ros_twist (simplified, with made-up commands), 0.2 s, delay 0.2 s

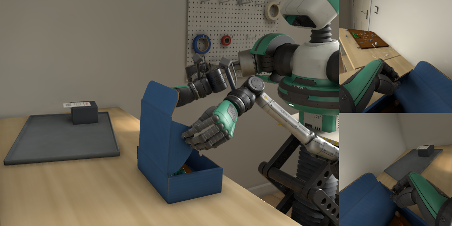R 619 -112 173, 79 28 -54, 33 -94 0, 0, tips 16 38 124, 21 53 126, 5 51 124, -12 54 121, -27 49 109. L 635 111 174, 75 -38 -54, -45 -89 0, 0, tips 16 -37 124, 21 -52 126, 4 -52 124, -12 -56 121, -28 -49 110. Base. Camera 1033 746 430, -46 -85 -26, -88 48 1

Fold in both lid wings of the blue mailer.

right_twist: {linear: {x: -0.060, y: 0.008, z: -0.047}, angular: {x: 0.17, y: -0.47, z: 0.00}}
right_gripper: {position: 0.000}
right_thumb: {thumb_x: 0.000, thumb_y: 0.000, thumb_z: 0.000}
right_index: {index_x: 0.000, index_y: 0.000, index_z: 0.000}
right_middle: {middle_x: 0.000, middle_y: 0.000, middle_z: 0.000}
right_ring: {ring_x: 0.000, ring_y: 0.000, ring_z: 0.000}
right_little: {little_x: 0.000, little_y: 0.000, little_z: 0.000}
left_twist: {linear: {x: -0.059, y: -0.002, z: -0.045}, angular: {x: -0.22, y: -0.44, z: 0.01}}
left_gripper: {position: 0.000}
left_thumb: {thumb_x: 0.000, thumb_y: 0.000, thumb_z: 0.000}
left_index: {index_x: 0.000, index_y: 0.000, index_z: 0.000}
left_middle: {middle_x: -0.001, middle_y: -0.004, middle_z: 0.006}
left_ring: {ring_x: 0.000, ring_y: 0.000, ring_z: 0.000}
left_little: {little_x: 0.000, little_y: 0.000, little_z: 0.000}
cmd_vel: {linear: {x: 0.000, y: 0.000}, angular: {z: 0.00}}
